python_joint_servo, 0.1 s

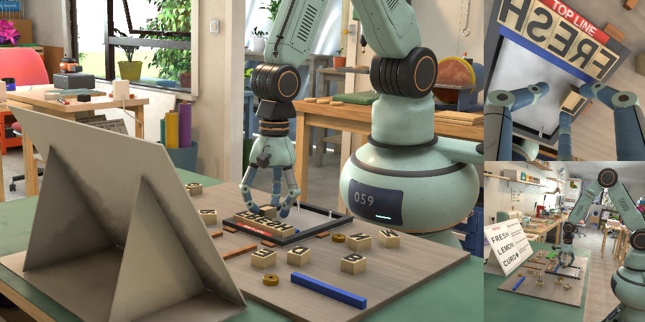R joints 6 26 123 3 23 82, 390 -37 41, 2 1 -100, -1 -100 -1, 47, tips 0 -32 146, 26 17 146, -26 16 146. Torso joints 290. Base. Camera 1264 735 412, -69 -68 -23, -70 71 2
arm.servo_j([0.098, 0.447, 2.155, 0.060, 0.404, 1.429])
arm.gripper.move(0.047)
arm.move_thumb(0.000, -0.032, 0.146)
arm.move_index(0.026, 0.017, 0.146)
arm.move_middle(-0.026, 0.016, 0.146)
torso.move(0.290)
base.move(0.000, 0.000, 0.000)

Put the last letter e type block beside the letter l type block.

arm.gripper.move(0.048)
arm.move_index(0.028, 0.016, 0.147)
arm.move_middle(-0.028, 0.017, 0.146)
